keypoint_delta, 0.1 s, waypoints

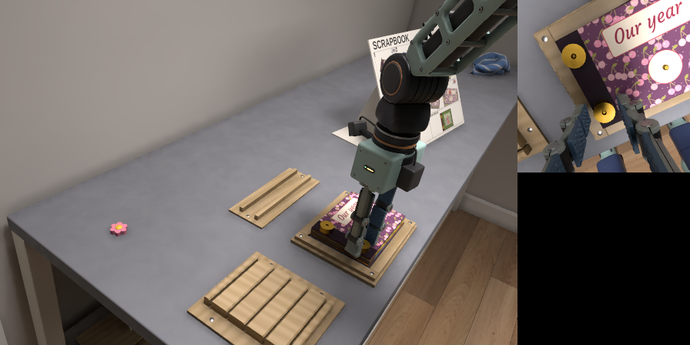R 229 464 569, 0 100 0, 75 0 66, 38. Camera 519, 6 53 85, 99 -11 0

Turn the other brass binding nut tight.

R490490500498500497503500504
